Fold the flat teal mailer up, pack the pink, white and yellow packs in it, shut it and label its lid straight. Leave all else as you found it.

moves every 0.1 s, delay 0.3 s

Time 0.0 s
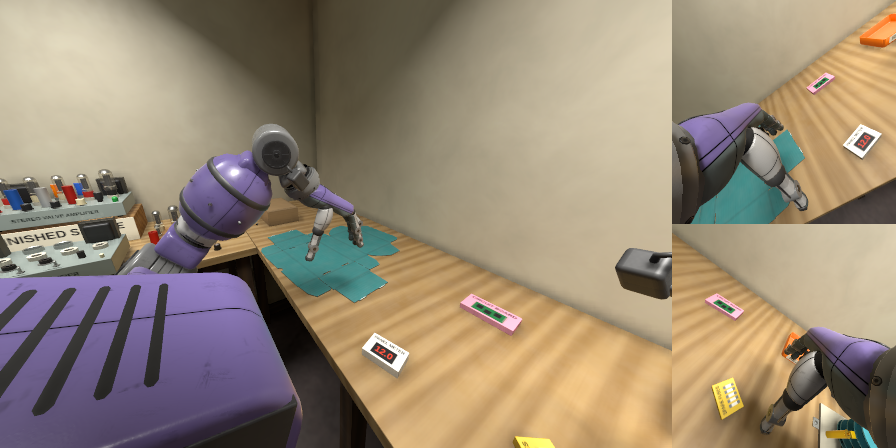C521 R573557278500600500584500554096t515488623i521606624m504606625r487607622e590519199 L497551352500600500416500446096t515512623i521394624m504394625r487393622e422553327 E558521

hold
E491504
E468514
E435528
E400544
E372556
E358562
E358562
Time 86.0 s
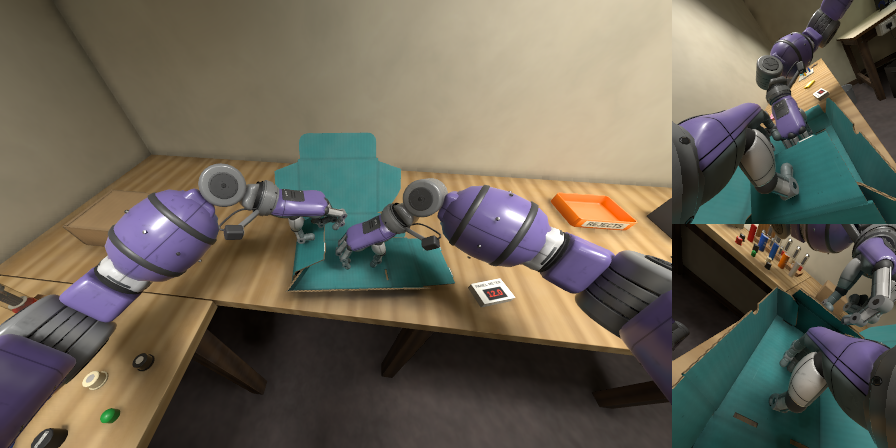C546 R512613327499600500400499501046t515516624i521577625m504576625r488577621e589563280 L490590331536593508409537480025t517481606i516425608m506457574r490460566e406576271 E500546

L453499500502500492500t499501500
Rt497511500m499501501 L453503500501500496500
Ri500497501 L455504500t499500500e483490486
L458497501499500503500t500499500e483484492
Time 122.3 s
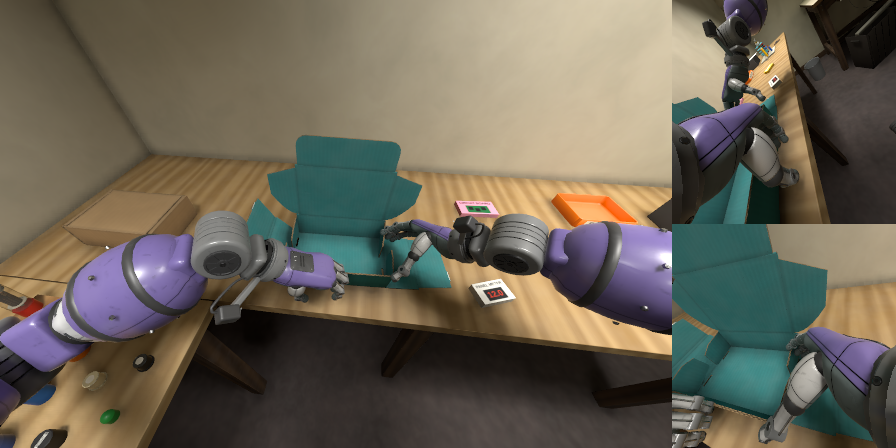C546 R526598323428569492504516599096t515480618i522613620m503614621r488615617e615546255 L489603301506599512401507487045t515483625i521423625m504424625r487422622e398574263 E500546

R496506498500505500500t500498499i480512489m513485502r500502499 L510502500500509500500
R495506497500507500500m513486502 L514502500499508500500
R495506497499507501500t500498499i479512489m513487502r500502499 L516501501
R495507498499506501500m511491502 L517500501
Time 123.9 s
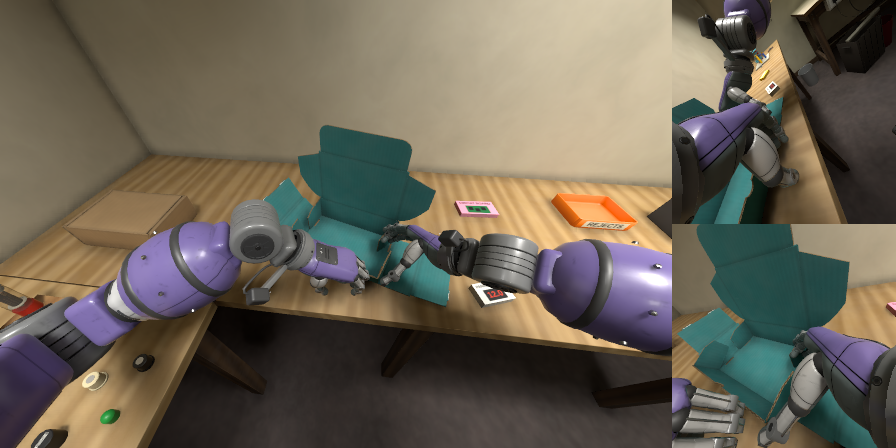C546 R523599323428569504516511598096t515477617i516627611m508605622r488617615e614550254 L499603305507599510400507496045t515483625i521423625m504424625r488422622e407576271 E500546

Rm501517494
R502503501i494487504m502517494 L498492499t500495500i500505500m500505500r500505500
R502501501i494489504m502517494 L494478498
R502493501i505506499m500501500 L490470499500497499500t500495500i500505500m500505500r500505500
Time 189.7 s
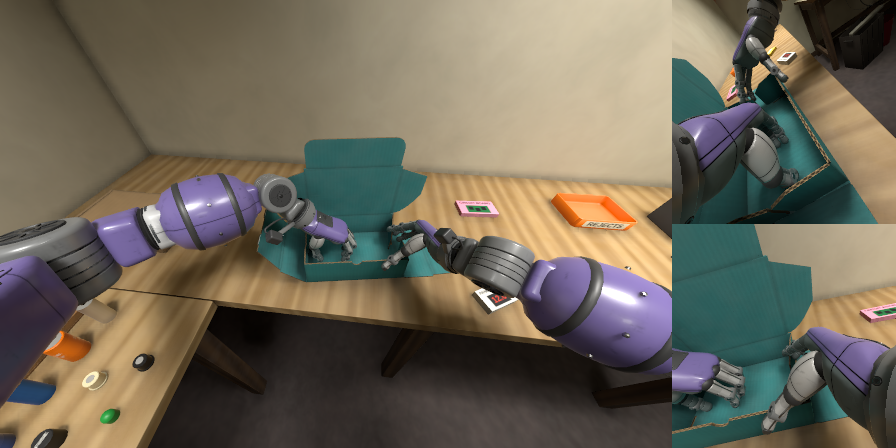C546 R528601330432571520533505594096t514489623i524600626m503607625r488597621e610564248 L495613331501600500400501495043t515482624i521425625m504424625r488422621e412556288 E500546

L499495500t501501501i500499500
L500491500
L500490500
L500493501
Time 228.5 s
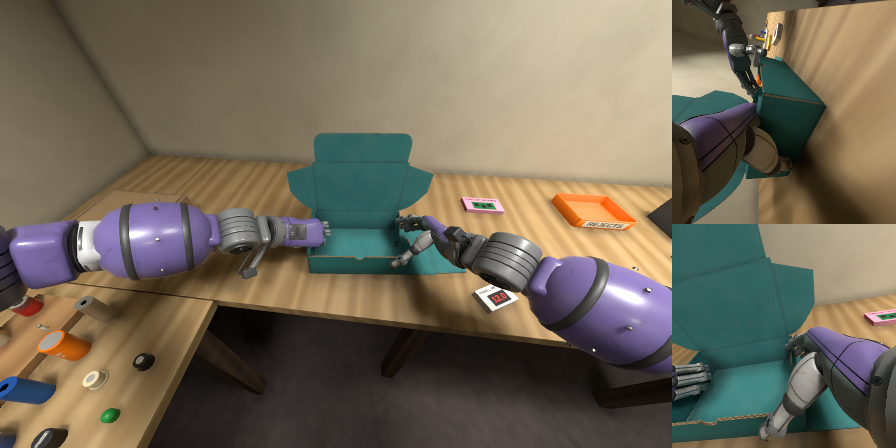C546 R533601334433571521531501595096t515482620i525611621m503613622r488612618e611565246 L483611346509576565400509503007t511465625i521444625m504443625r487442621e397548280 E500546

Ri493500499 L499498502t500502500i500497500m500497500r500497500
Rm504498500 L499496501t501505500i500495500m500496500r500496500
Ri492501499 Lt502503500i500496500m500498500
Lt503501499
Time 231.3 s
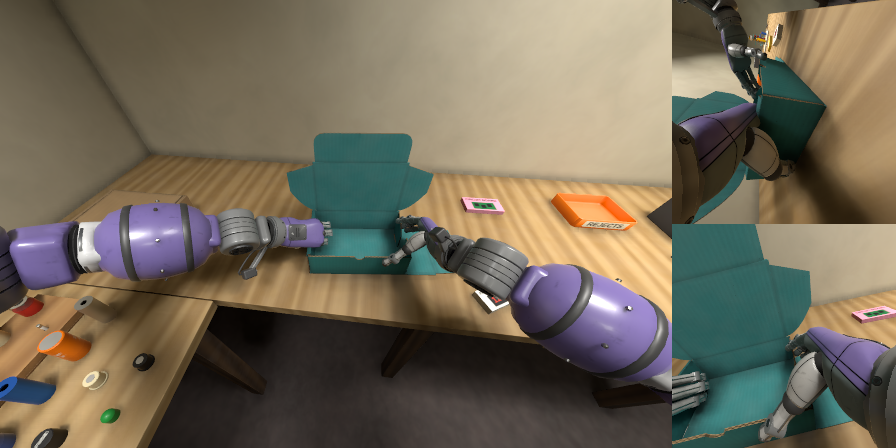C546 R531601334436571530543500590096t515481620i523611621m502614622r488612618e607571247 L483612346510575565401509504017t515470624i521437626m504438625r487436622e397549280 E500546

hold
Rm512488502
Rt501503501i480500497
Rm513487502 Lt500498500i500504500m500502500r501503500
Ri479500497m513486502 Lt500496500i500506500m500504500r501505500
Lt500496500i500506500m500505500r500505500
Rm513485502 Lt500501500i500506500m500505500r500505500
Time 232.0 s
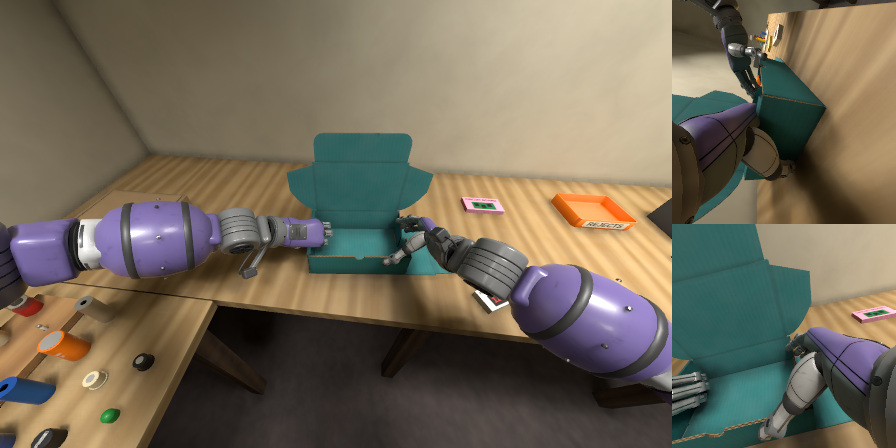C546 R531601334436571530543500591096t515482620i523611621m502614622r488612618e607571247 L483612346509576564400509504017t515470624i521437626m504438625r487436622e397548281 E500546

Lt500501500i500506500m500505500r500505500
Ri479500497 Li500506499m500505500r500505500
Rm513484502 Lt500498500i499503499m500500499r500507500
Lt501493498i499504498m500500499r500502499
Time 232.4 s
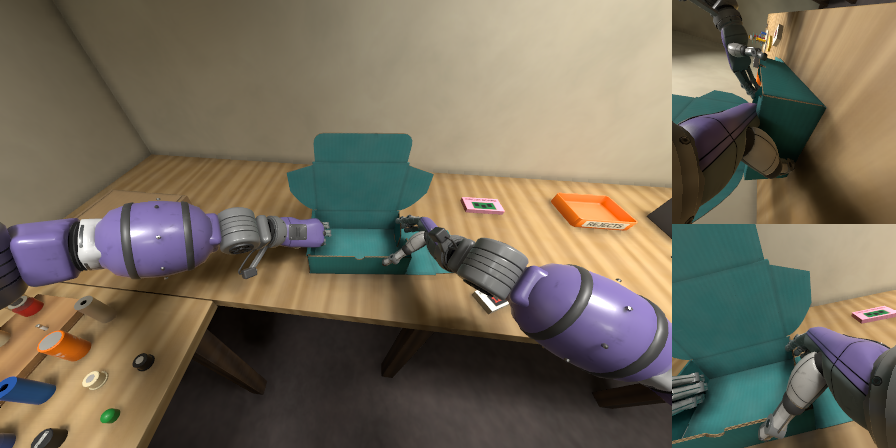C546 R531601334436571530543500591096t515482620i523611621m503614622r488612618e607571247 L483612346509576564400509504009t515468624i521444626m504443625r487442622e397548281 E500546

Rt501504501m513484502 Lt501490497i499505498m500501499r500503499
Rm514483502
Ri479501496 Lt501491498i500506498r501503499
hold
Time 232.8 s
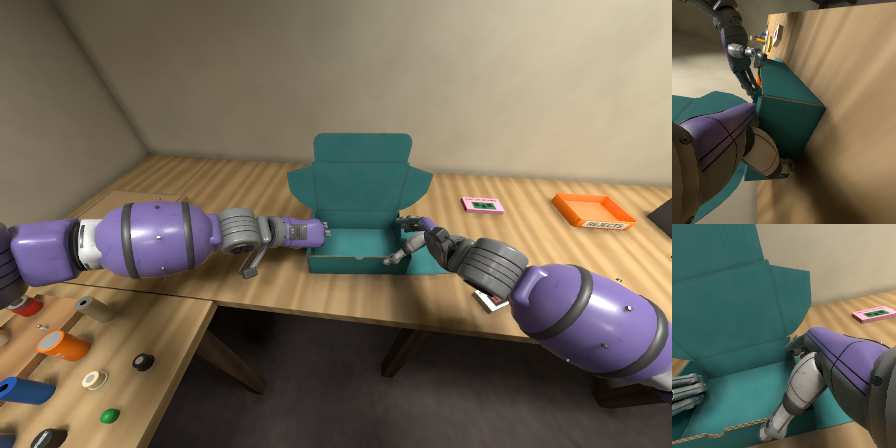C546 R531601334436571530542500591096t515482620i523611622m503614622r488612618e607571247 L483612346510576564400509504007t515468624i521447626m504445625r487446622e397548281 E500546

Rm513482502
hold
Rm513481502
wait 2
Ri479501495m512480502 Lt501492498i499505498
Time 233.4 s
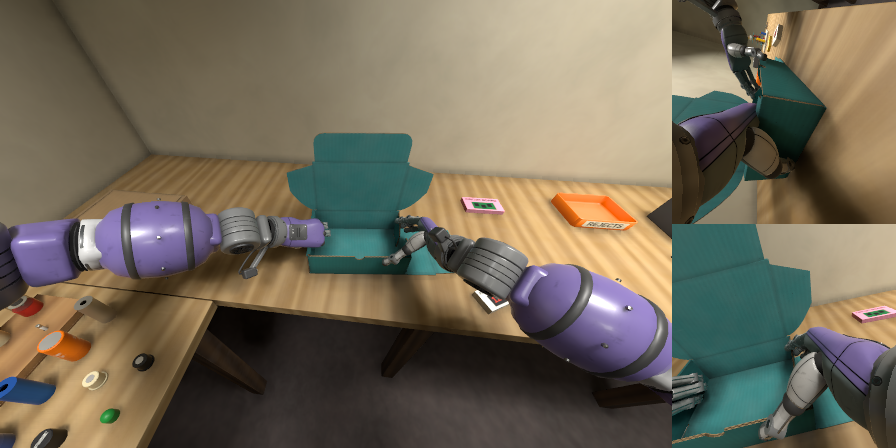C546 R531601334436571530542500591096t515482620i524611622m504614622r488612618e607571247 L483612346509576564400509504006t515467624i521447626m504445625r488446622e397548281 E500546

Ri479502495 Lt501493498i499504498r500502499
L497515502t501494499
Li500504499
Rt502503502m512479503
Lt501495498i500504499
hold
Ri478502497m512478503
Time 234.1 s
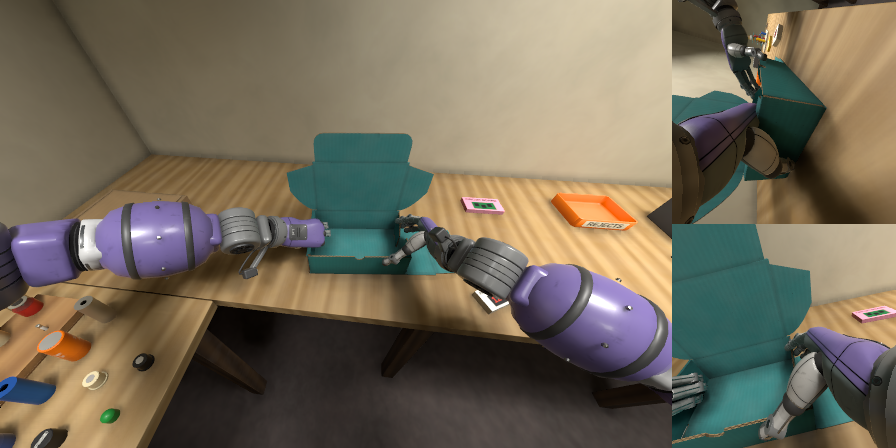C546 R531601334436571530542500591096t515482620i524610621m504614622r488612618e607571247 L483612346509576564400509504006t515468625i521447626m504445625r487445622e397548281 E500546

L496516502i500503499
Rt501504501
R499504501i478503495 Lm501500500
L498516502
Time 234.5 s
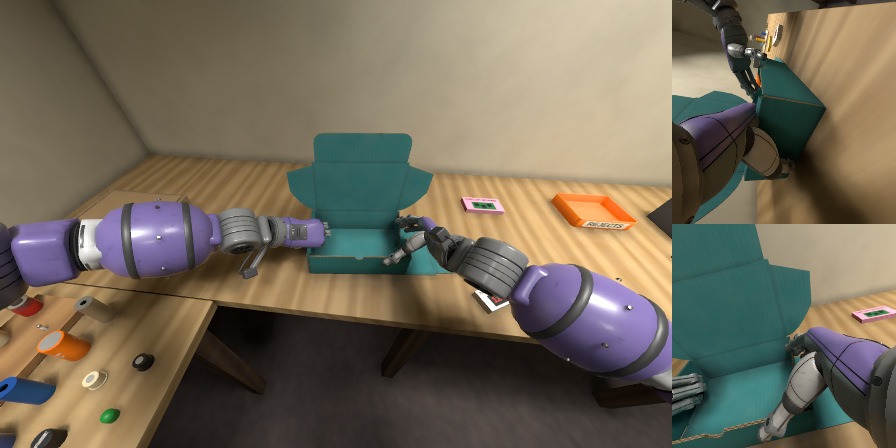C546 R531601334436571530542500591096t515481620i524610622m504613622r488612618e607571247 L483612346510576564400509504006t515468624i521447626m504446625r487446622e397548281 E500546

Rt501505502i478504495 Li499503499
Ri478505495
Ri478505494m511478502
R500501502500500500500i478506493 L500501502500500500500
Rt501506501
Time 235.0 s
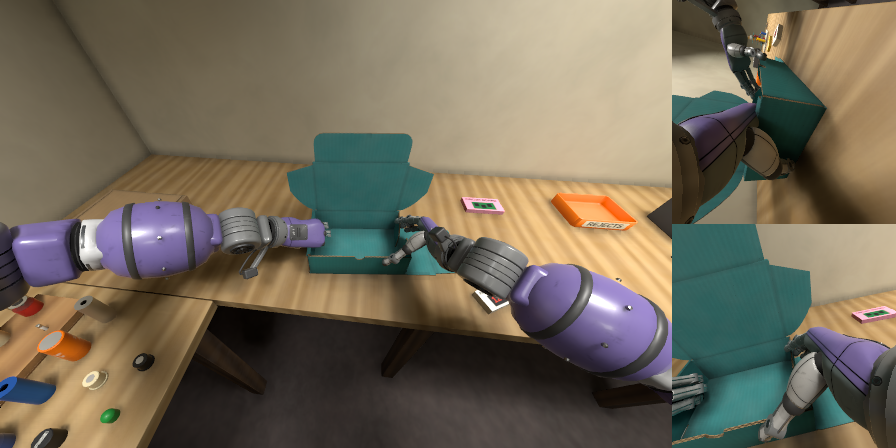C546 R531601334437571530543500590096t515481620i524609622m504613622r488612618e607571247 L483612346509576564400509504007t515468624i521448626m505445625r487446622e397548281 E500546

hold
L500502500t500495499m499500500
Ri478508493
R500502501 L499505500503500500500
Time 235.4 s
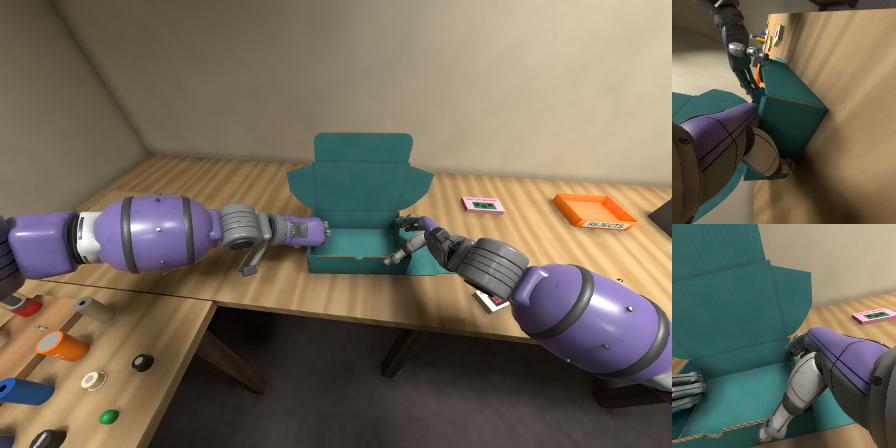C546 R531600334437572530542499591096t516481620i524608622m504611622r488612618e607571246 L483611345509578562400509504007t515468624i521447626m505445625r487446622e398546281 E500546

R500504501497501503500i478508493m511479503 L498512500505500501500i500502499
R499505501496501504500i478509493 L497516500506500501500
Rt501503502m511479503 L498517500i500502499
Rt502503501i478509492 L498517499504500501500
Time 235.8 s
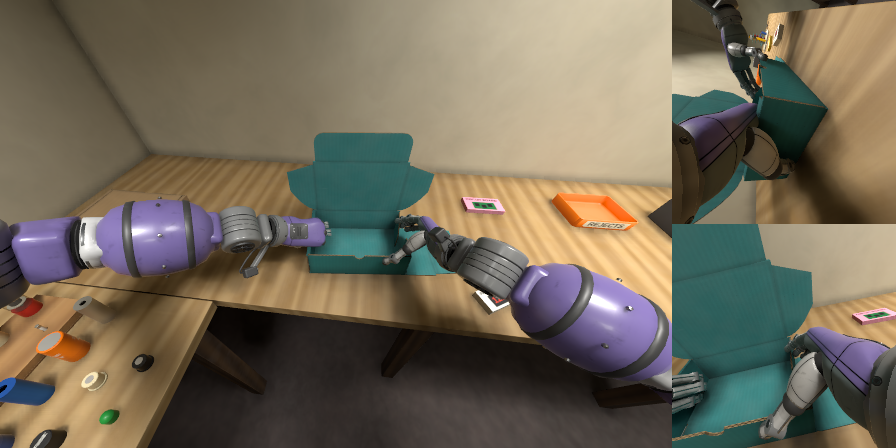C546 R531601334437572530542499591096t515483620i524609622m504612622r488612618e607571246 L484612346509576564400509504007t515469624i521448626m504445625r487446622e397549280 E500546

Rt502502501i478510492m510479503
Lt501494499
Rt502502501i478511492
Ri478511491m509479503
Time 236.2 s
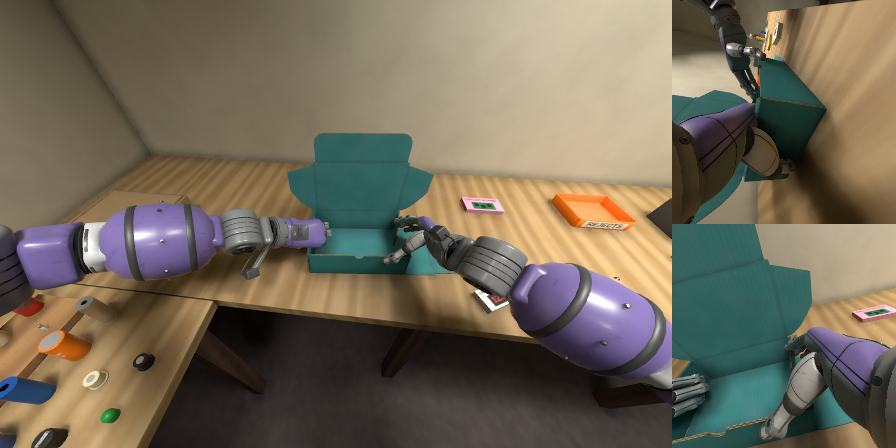C546 R531601335436571530543501590096t514483620i525609622m505612622r488612618e607571247 L484612346509576565400509503007t514469624i521448625m504445625r487446622e397549281 E500546

Rt503502501 L498516500
Ri478512490
Rt503502501 Lt501496499i500501499r500501500
Lt500499500i500501500r500501500
Ri478513490m508479503 Lt500501500i500499500m500499500r500499500
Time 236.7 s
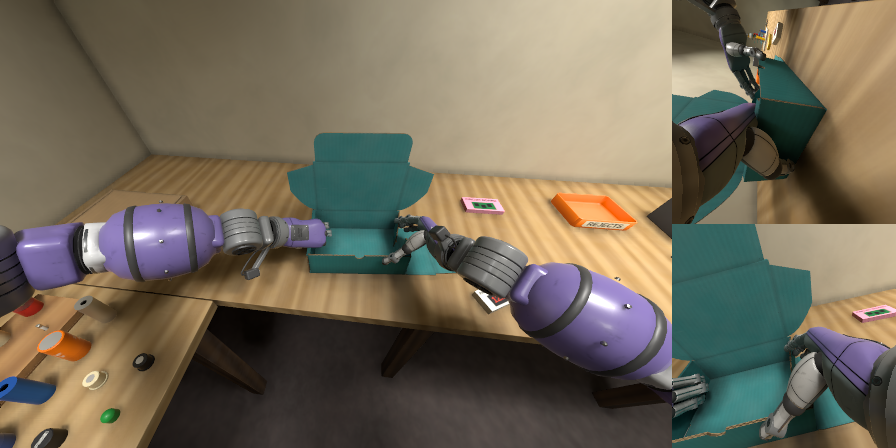C546 R531601335436571530543501590096t515483620i525609622m505612622r488612618e607571247 L484612346508576564400509503007t514469625i521448625m504445625r487446622e397549281 E500546

Lt500502500i500498500m500498500r500498500
Lt500502500i500497500m500497500r500497500
Rt502502500
hold
Lt500499500i500498501
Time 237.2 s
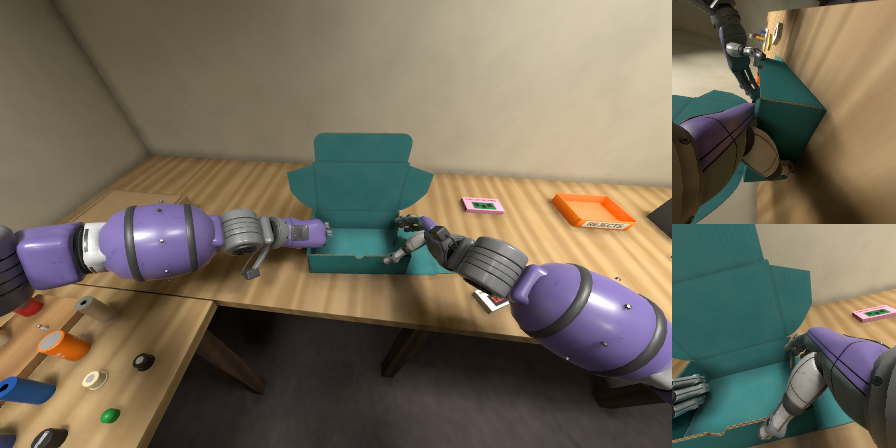C546 R531601335436571530543501590096t515482620i525609621m505612622r488612618e607571247 L484612346509576564400509503011t514471625i521447625m504444625r487445622e397549281 E500546

Rt502501501 Lt500498500
Ri477513490m507479503 Lt500497500i500498501
hold
Ri477514490 Li500497501
Li501497500
Ri477515489 L498514501t501500499i501494500m500497500r500497500
L498511501t501501499i501487500m500494500r500492500
Rm507479503 L498507500t501499499i500488500m500495500r500494500
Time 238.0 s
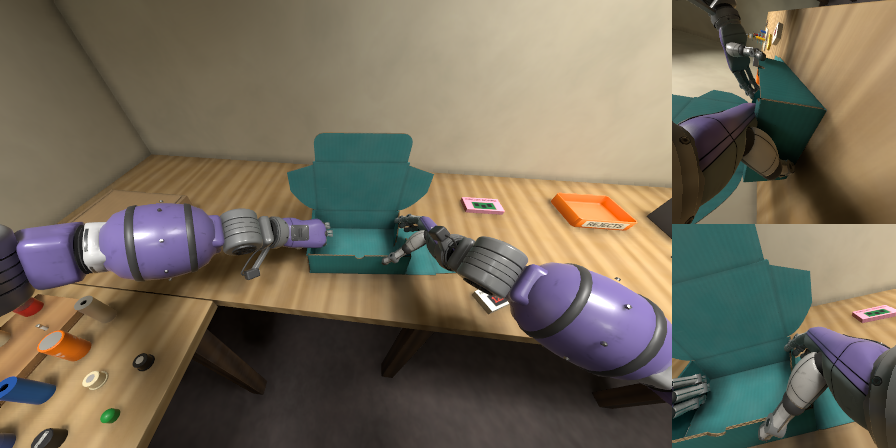C546 R531600335436571530543501590096t515482620i524609622m505612622r488612618e607571247 L484612346509576564400509503012t514471625i521446625m504442625r487443622e397549281 E500546

Rt502501500i477515488 L498502500t501503500i500489500m500494501r500492499
L498495500i500497500m500495500
Ri477516488m506479503 L498485500503501500500t500508500i500496500m500492500r500492500
L497476499499501500500t500506500
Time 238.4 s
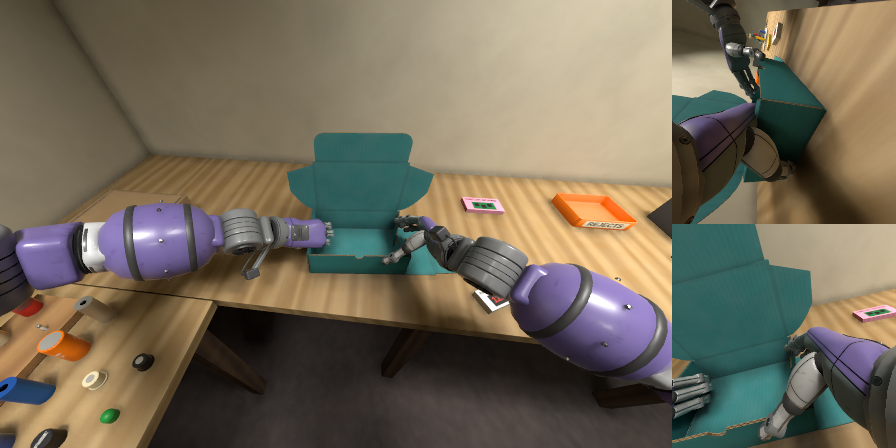C546 R531600335436571530542501591096t515482620i524610622m505612622r488612618e607571247 L484612345508576564400508503020t514471624i521435625m504437625r487437622e397549280 E500546

L496475498492501501500
Rt500501500i477515487 L493481496486500502500
L491482497483500503500
Rt499500501i478514488 L491483497482500503500
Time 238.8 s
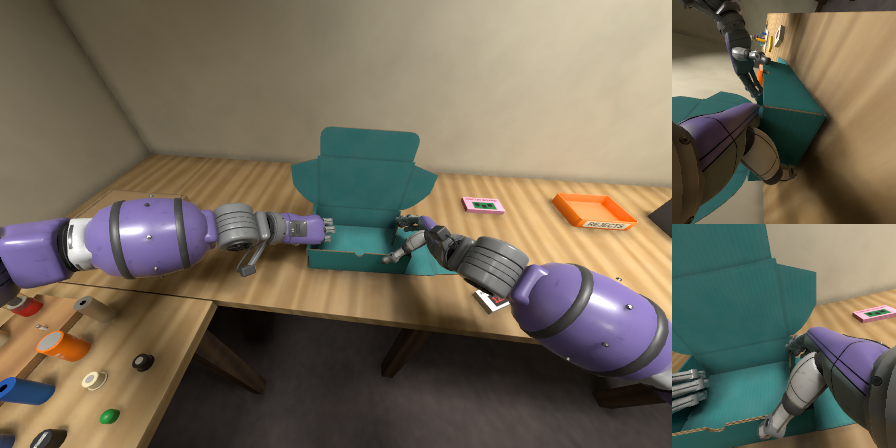C546 R531600335436570530543500590096t517483620i523612621m504612622r488612618e607571247 L483605344508576564400508504035t515478624i521428625m504429625r487428622e395542281 E500546

Rt499500500m507478503 L492482496482500502500
Rt499501500i478513488 L492484495481500502500
Rt499500500 L492485495482500502500e504492503
Ri478512489 L493487496482500502500r501503499e506495505
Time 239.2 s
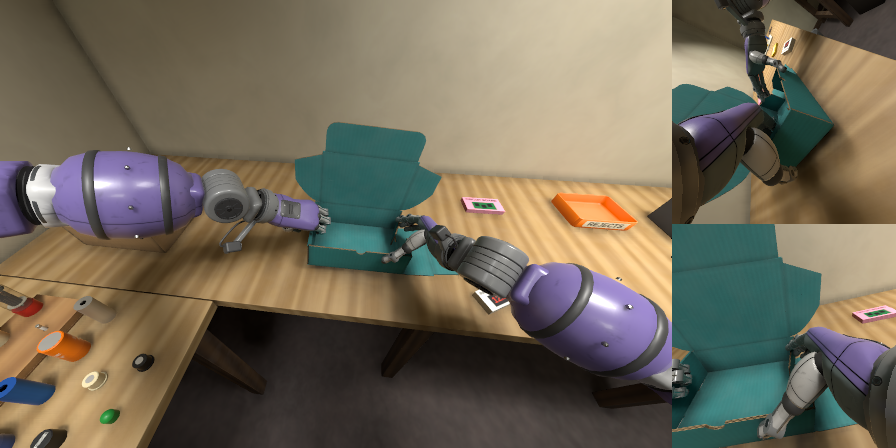C546 R531600335436570530543500590096t517482620i523613621m504613622r488612618e607571247 L480599342506588548400505503036t515479624i521428625m504427625r487426622e397529284 E500546

L496492497482500503500r501504499e510498508
Rt499501500 L498498497482500503500i499502500m501503499e512503510
Rt499502500 L499500498484500502500i499503500m501504499r500504499
Rm507478502 L499503498488500501500r500504499
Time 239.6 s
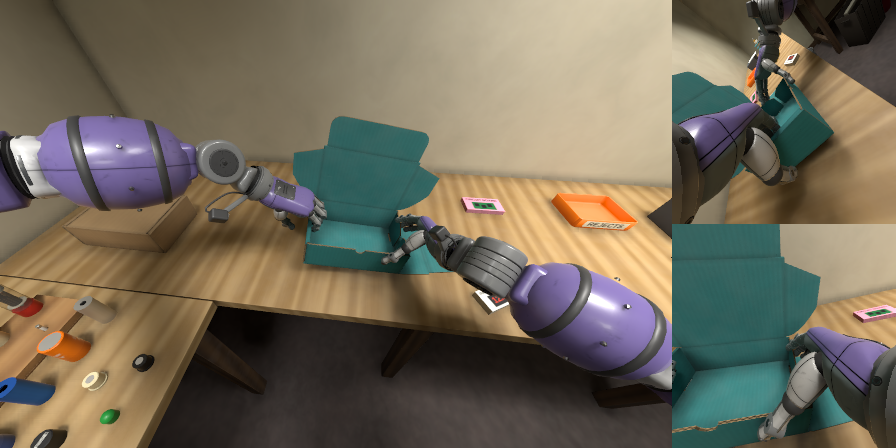C546 R531600335435570530542501591096t516481620i523612620m504613622r488612618e607571246 L477593339503597525400503502038t515479624i521426625m504426626r487425622e398525285 E500546

L499505499493500501500i500504500r500504499
Rt500502501 L498508499m500504500
Lr500503500
Ri478513490 Li501503499
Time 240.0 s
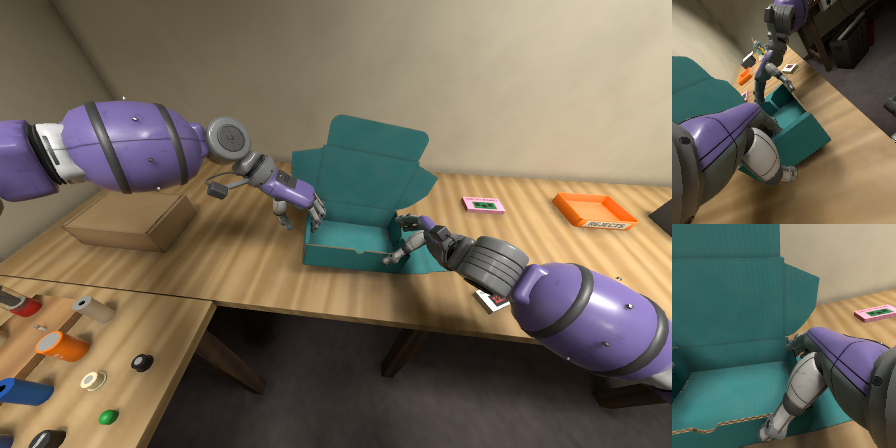C546 R530600334435570529542501591096t515482619i523612621m504612623r488612618e607571246 L477591337501600504400501503038t515479624i520426626m504427625r488427621e403526288 E500546

Rm508477502 Li501503499
Rt501503501 Lm500502499
Ri477515487 L498504500r500501500
Rt501504501i477514488 L498506500
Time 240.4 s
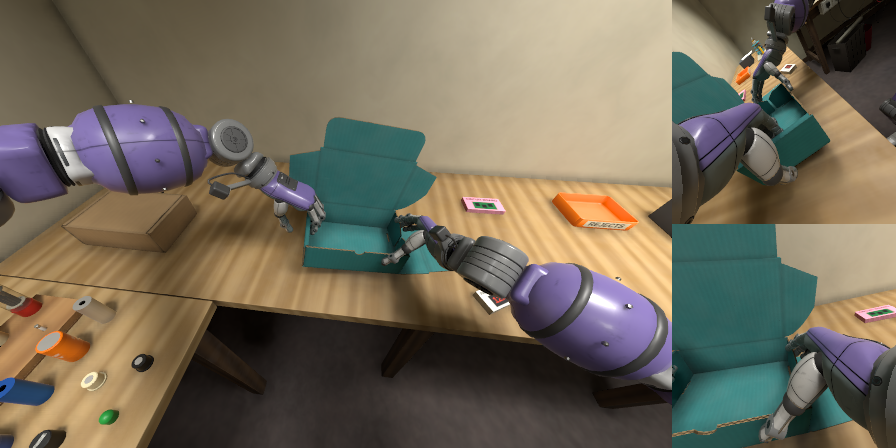C546 R530600334435570529542500591096t514481619i523611621m504612622r488612618e607571246 L477593337501600501400501503036t515479624i521427626m504428626r487428621e404527289 E500546

Ri477513488m508478501 L497508500
Ri477514488 L497510501i500503500
L497512501r501500500
Rm507477502 L498512500e501502500
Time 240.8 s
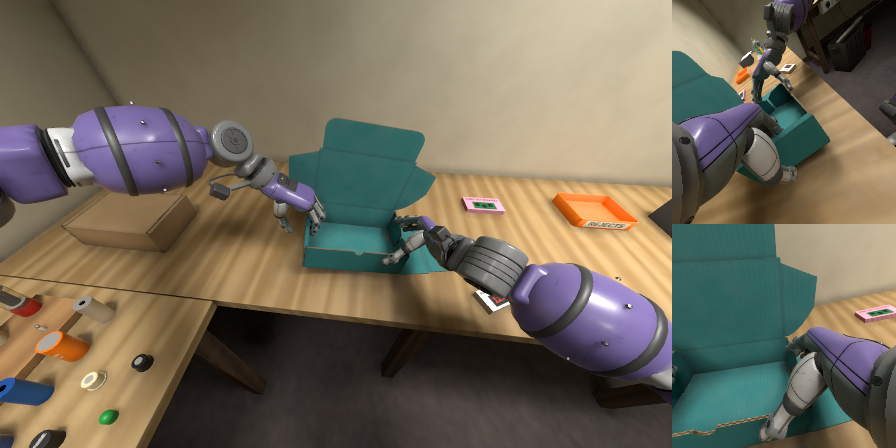C546 R530600334435570529541500591096t514482620i523611622m504612622r488612618e607571246 L477593337501600501400501503036t515479624i521428625m504428625r487428621e404528289 E500546

Rt502503501i477515486 L500511500m500501499r500499500
L501510501
Ri477513488 L502510500
Rt500502501i477511490 L505506501i500501499
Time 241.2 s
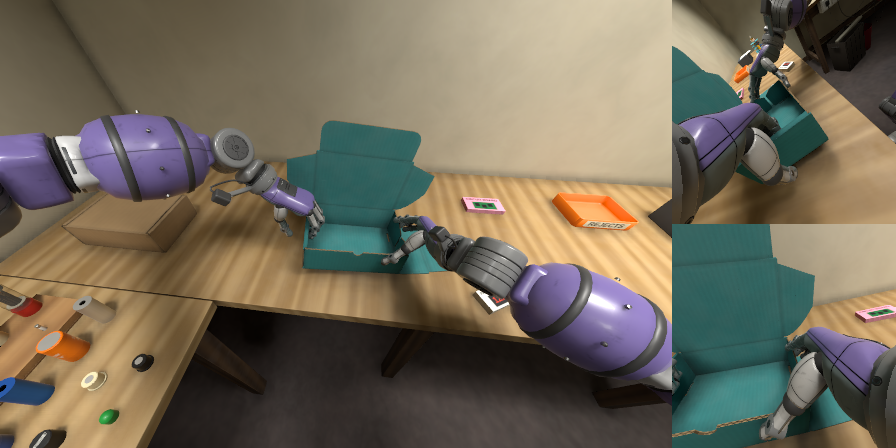C546 R530601335435570529541500591096t515483620i523611621m504612622r488612618e607571247 L476598337501600501400501503036t515479624i521428626m504429625r488428621e404529289 E500546

Ri477512489 L507504501m500500501
Rt499502501i477512490 Lm500499501
Rm507476503 L502501500i499500500
Rt498502501
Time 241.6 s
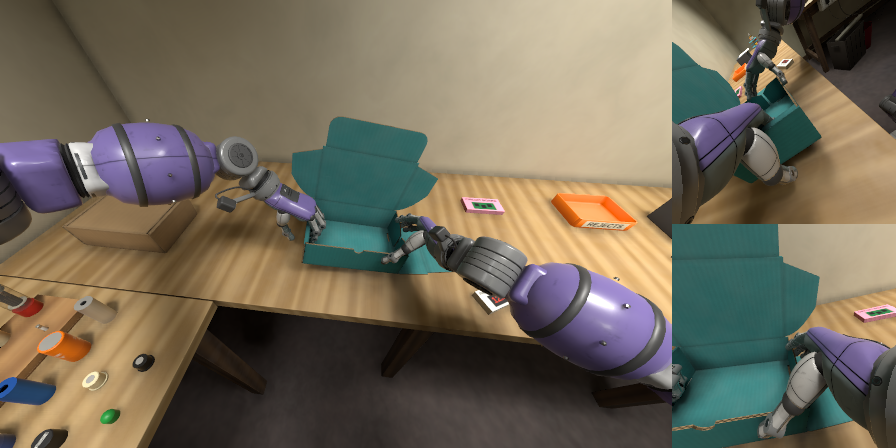C546 R531601335435570529542501591096t517483620i523612620m504613622r488612618e607571247 L477600337500600501400500503035t515479624i521429625m504429624r488428621e405531290 E500546

Ri478510491
hold
Li500500501
Rt499501500i478510491 L500501501i501500501
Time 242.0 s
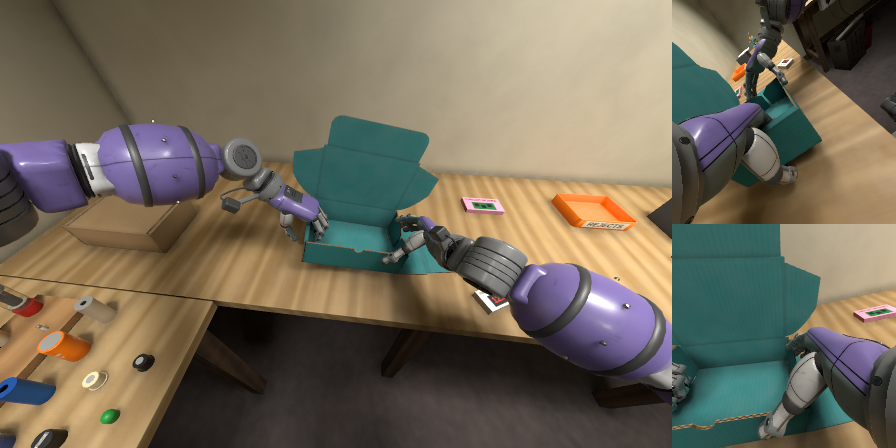C546 R531601335435570529542501591096t516483620i523612620m504612622r488612618e607571247 L478601337500600501400500503036t515479624i520429625m504428625r488428621e406531290 E500546

Ri478510492
L500501501
Rt499502500m507477502 L500501501
hold
Li500500499
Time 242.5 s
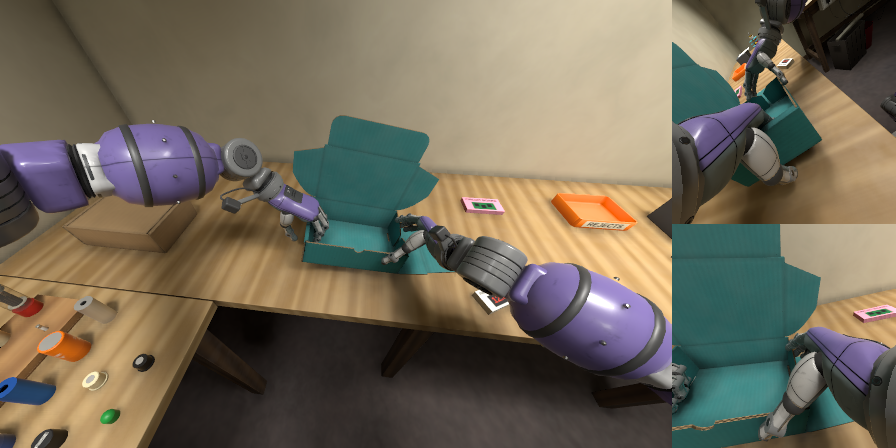C546 R531601335435570530542501591096t515482620i523612621m504612622r488612618e607571247 L478601337500600501400500503036t515479624i521428626m504428625r488428621e406531290 E500546

L500506501
R501505500 L500511501
Rm507478502 L500514501
R500505500 L500513500
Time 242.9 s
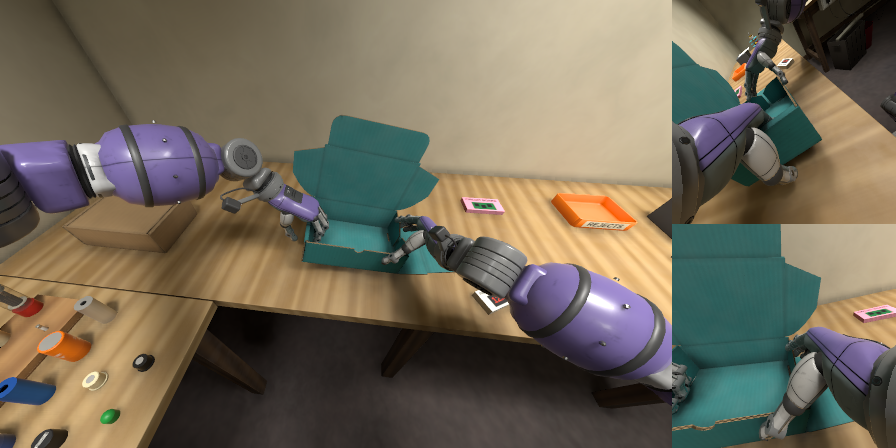C546 R531601335435570530542500591096t515483620i523612621m504612622r488612618e607571247 L478601338500600501400500503036t515479624i521428625m504428625r488428621e406532290 E500546

R500505500t500501501 L500512500m500499500
R499505500t501500501 L500511500
R499505500 L501511501
R498505499 L501510501i500500501
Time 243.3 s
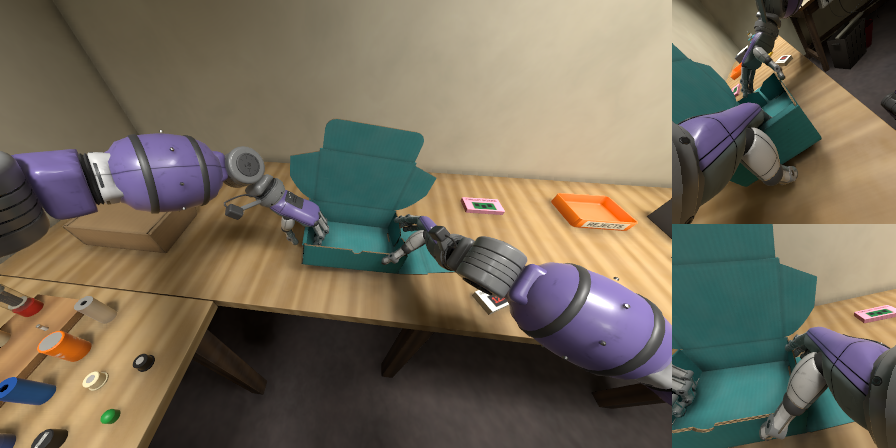C546 R531601335435570530542500591096t514483620i523611621m504611622r488612618e607572247 L478605338500600501400500503036t515479624i521428625m504428625r488428621e407534290 E500546

Rt502501500 L500510501m500500501
R499505499 L500510500e502502501
R499506500t502501500m507479502 L500509500i499500500
R499506500t502502500i477513489 L500507500m500501499
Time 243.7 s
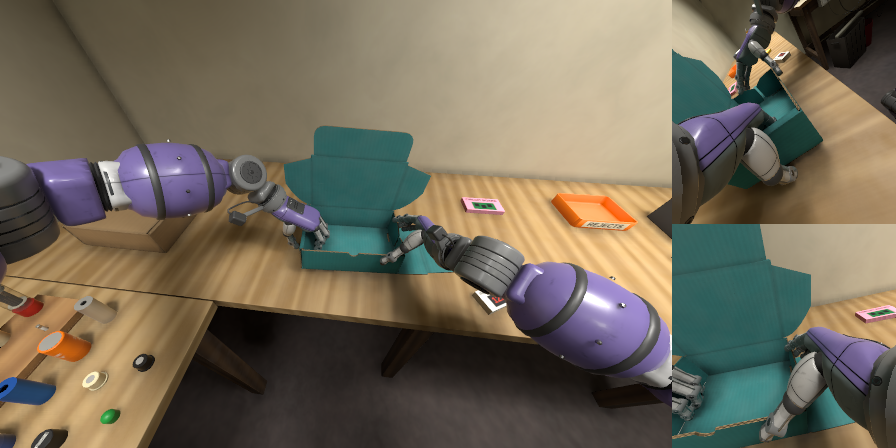C546 R530600335435570529542500591096t514482620i524610622m504611622r488612618e606572247 L479609338500600501400500503036t515479624i521428625m504427625r488428621e407536291 E500546

L500507501
Rm508480502 L500506501
Rm508481503
Rt502501501i477513490
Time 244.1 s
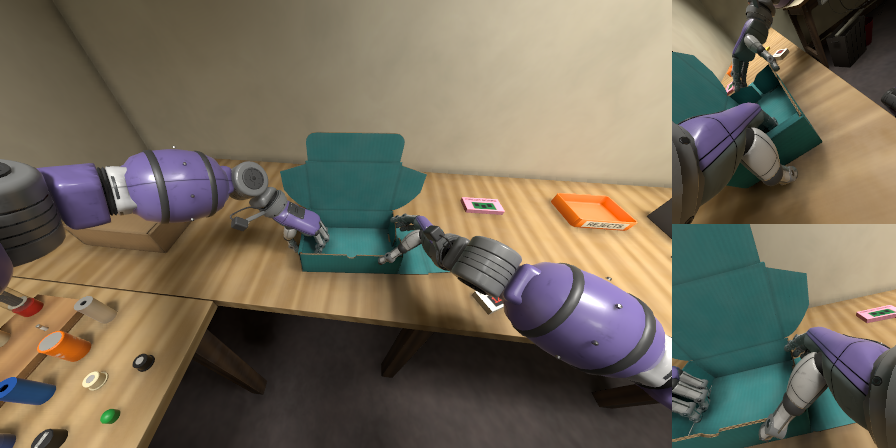C546 R529600335435570530542500591096t515482620i524610622m504610622r488612618e605573248 L478613338500600501400500503037t515479624i520427626m504427626r488428621e408538291 E500546

hold
hold
R499506501t501500500i477512490 Li501500500
R498505501m507481502 Li501499500
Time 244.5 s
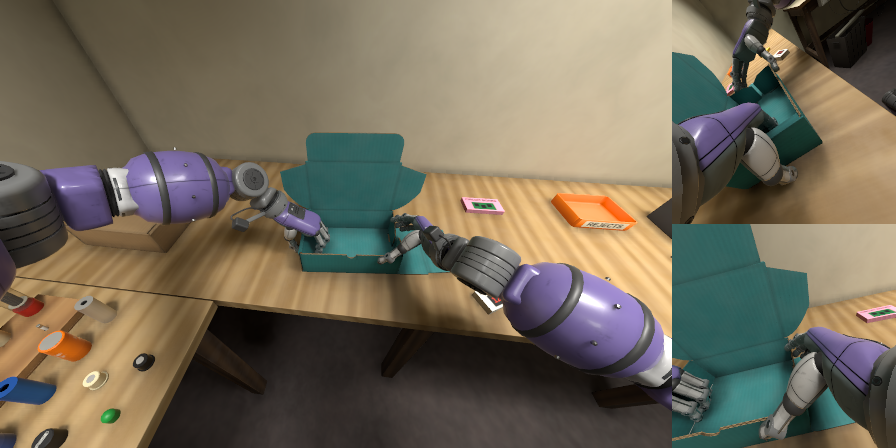C546 R528600335435570530542500591096t515483620i525611621m504611622r488612618e605573248 L479613338501600501400501503036t515479624i521428625m504428625r488428621e408538291 E500546

R496505501t501499500
R496505501
R497505501i477511491m507482503
R498505501
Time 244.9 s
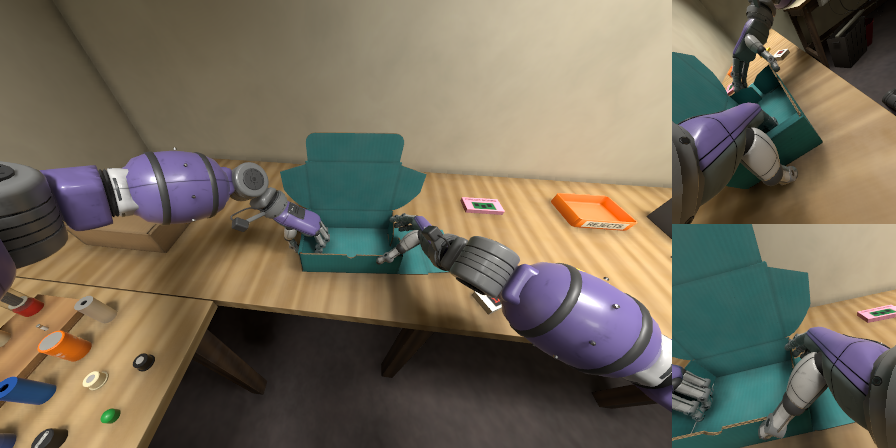C546 R528600335435570529542500591096t515483620i524612621m504611622r488612618e605573248 L479613338501600501400501503036t515479624i521428625m504428625r488428621e408538291 E500546

Ri477510491 Lm500500501
Ri477511489m507483502 Li500500501
hold
Rt501502500i477509490m507484502
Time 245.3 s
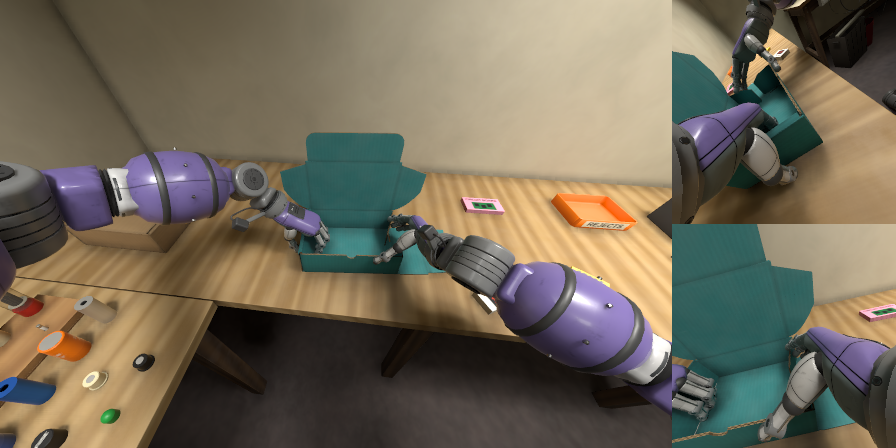C546 R526600335435570529542501591096t516481620i524613621m504611623r488612618e604574249 L479613338501600501400501503036t515479624i521428625m504427625r488428621e408538291 E500546

Ri477508492 Lm500501500r500501500
Rt500502501 L501503502t500499500i500501500
Ri477507493m507485502 L502500504t500497500i499500500m500503500r500502500
L503496504i500502500m500501500r500506500
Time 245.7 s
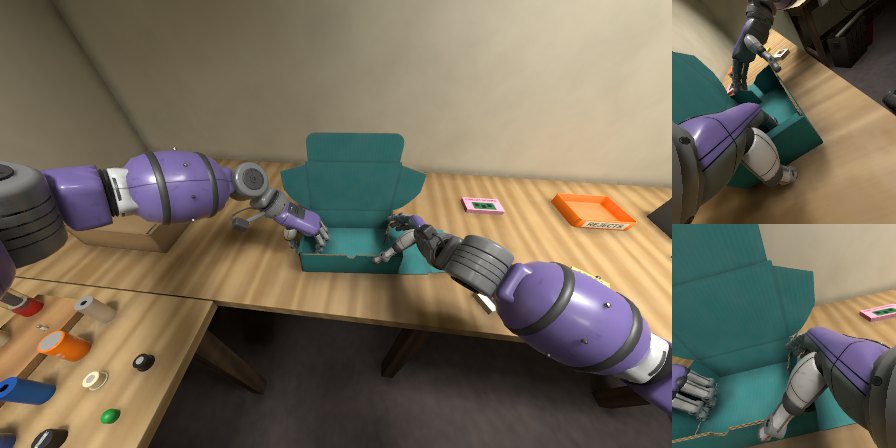C546 R526600335435570529542501591096t516481620i524613620m504610623r488612618e604575249 L479613338501600501400501503036t515479624i521428625m504428626r488428621e408538291 E500546

Ri477506493m507486502 L502492502t501494499i500504499m500502499
Ri477505494m506488502 L501491501t501490498i500506499m500503499
L500492501i500506499m500504499r500501500
R501506499497502501500t500501500i478503495m505490502 L499495500t500492498i500506499r500502500
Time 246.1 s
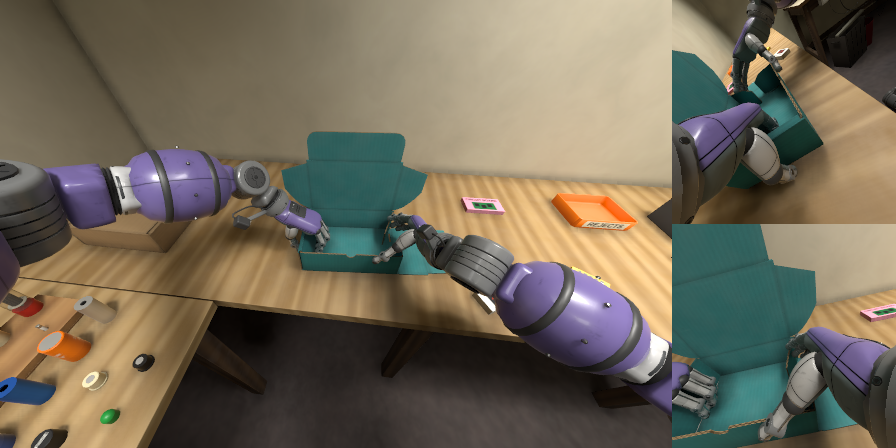C546 R526600335435570529542501591096t515482620i524614620m505609623r488612618e604575249 L479612339501600501400500503033t515477624i521429625m504429626r488430621e409538291 E500546

Rm505492502 L499497500t500493498m500503499
Ri479500496m504495501 L498499500t501492499i499506499m500503500
Rm504496501 L497500500t501493499i499506499m500503500r500502499
Ri479499497m504497501 L497500500i500506499m500503500
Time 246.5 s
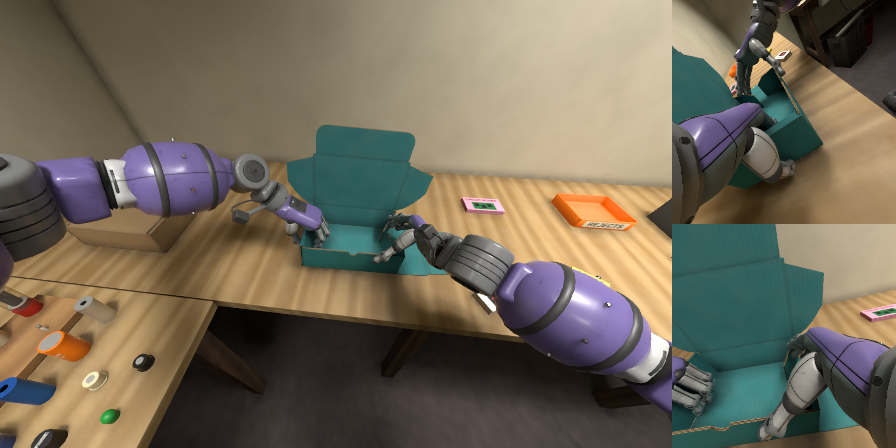C546 R526600335435570529542500591096t515482620i523616619m506606623r488612618e604574249 L479609339500600501400500503020t516469623i521434625m504433624r488433622e409536291 E500546

Ri479498498m504498501 L497501500t501493498i500507498m500504499
Ri479496498m503499501 Li500507498m500504499
Ri479498497m503501500 L498501500
Rm503502500 L499502501i500506499
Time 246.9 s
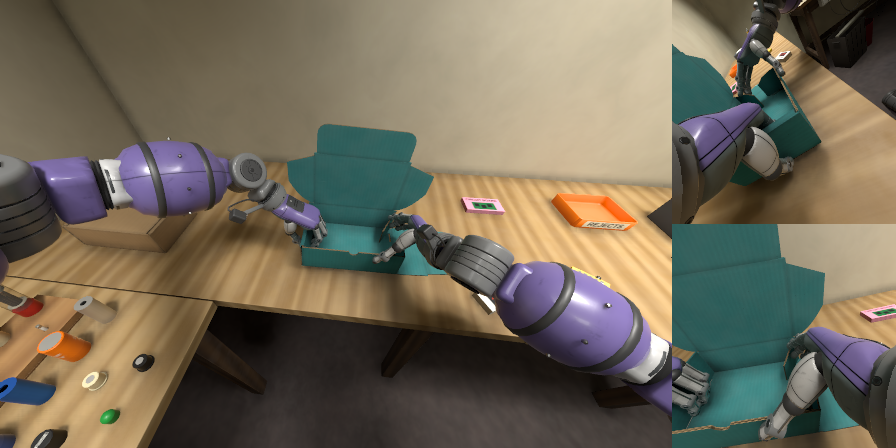C546 R526600335435570529542500591096t515482620i522616619m506606623r488612618e604575249 L478609339500600501400500503013t515465622i521437625m504436625r488435621e408536291 E500546

Ri480495499m503503500 L499503501t501496499m500502500
Ri481494499m503503500 L500504500
Ri481493500m504504500 L500504500t500495499i500505499m500502500
Ri481492500m504505500 Li500506499m500503500
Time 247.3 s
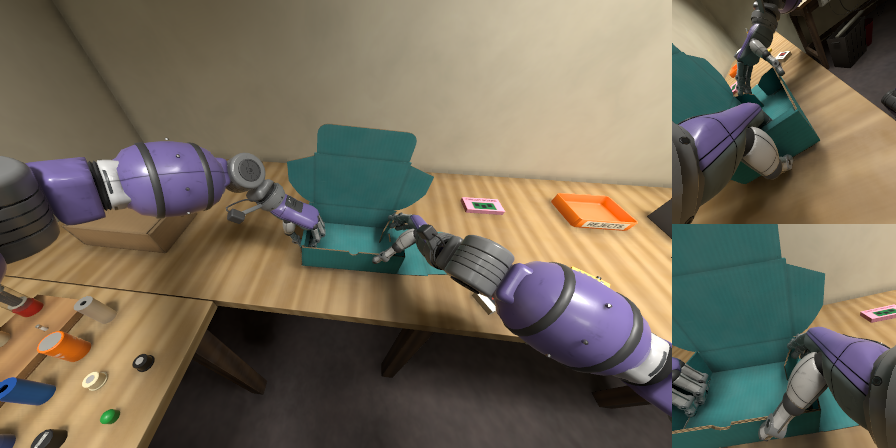C546 R526600335435570529541500591096t515482620i522617619m505606623r488612618e604575249 L478609339500600501400500503007t516462622i521440624m504439624r488436621e407536291 E500546

Ri481491501m504507500 Lt500494498i500506498m500503499
Ri481490501 L500501500i500507498m500503499
Rm504509499 Lt501493498m500503499
Ri482489501m504510499
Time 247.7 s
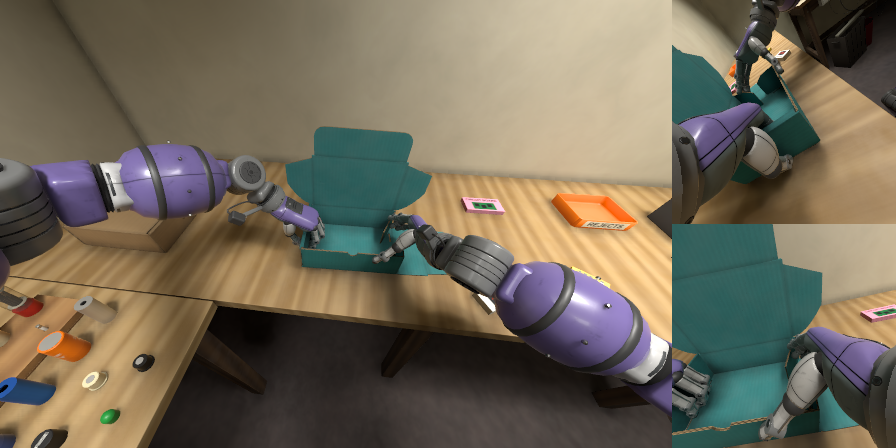C546 R526600335435570529541500591096t515482620i522616619m504606623r488612618e604575249 L478610339500600501400500503006t516462622i521441625m504440625r488436621e408537291 E500546

R503507500m504512498 L500502501
Ri482488501m504513498 L500503501i499507498m500504499
R503507499i482487502m505512498 L500504500
R503507499i483487501m506509498 L500504500
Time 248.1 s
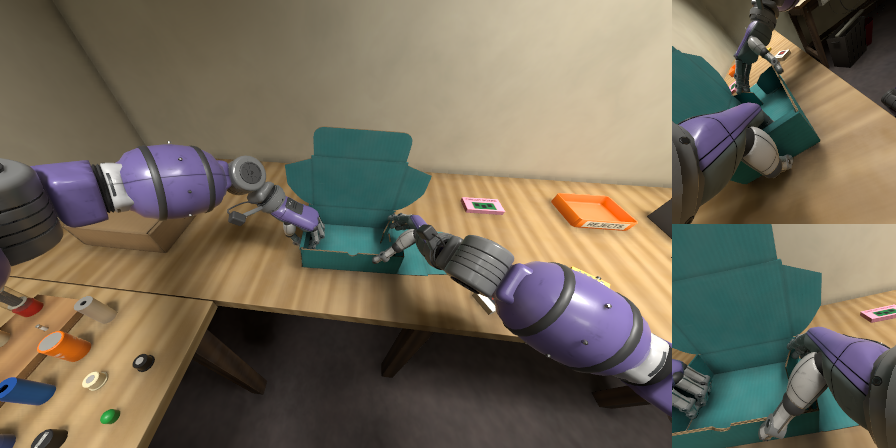C546 R526600335435570530542500591096t515482620i521616619m504606623r488612618e604575249 L478610339500600501400500503006t516461622i521442625m504440625r488436621e408537291 E500546

Rt501500500 L500504501t501492498
R501506500i486490500m508501500 L500504501
Ri493497499 L501503501t501490497
R500502500t499500500i494500499m503495502 L501503500
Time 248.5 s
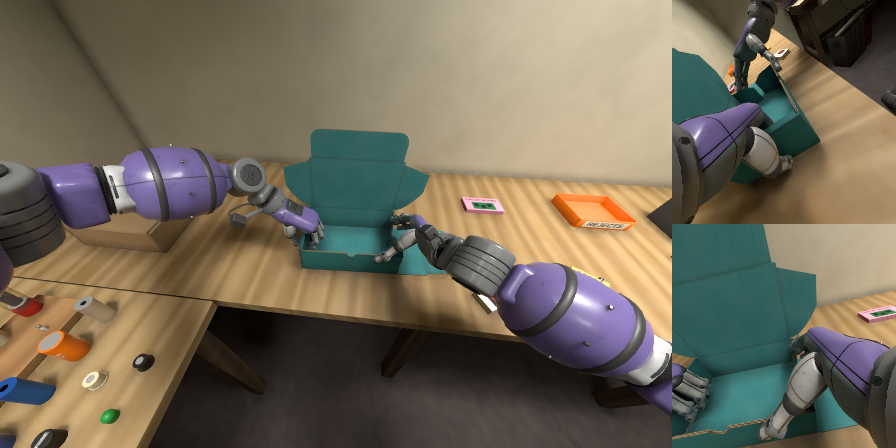C546 R527600335436570531543500590096t515482620i516610621m502621620r488612618e604574248 L477611339500600501400500503005t516462623i521442625m504441625r488436621e408538291 E500546

Ri495504498m502492503 Le501497501
Ri496505498m502489504
Ri497508497m501487505
Ri498510497m500485505
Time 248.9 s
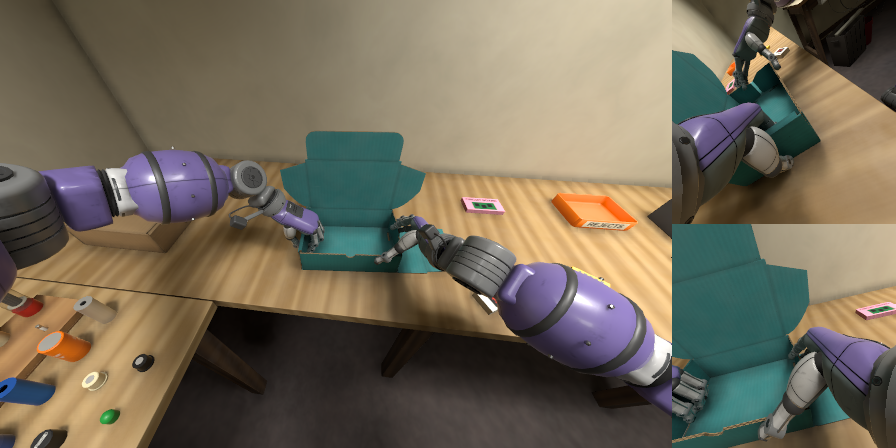C546 R527601335436570530544502590096t515482620i511600623m508626618r488612618e604574248 L477613339500600501400500503005t516463623i521443625m504442625r488436621e408538291 E500546

Ri499510497m500483505
Ri500512496m499481506
Ri502513495m499479506
Ri502515495m499477506
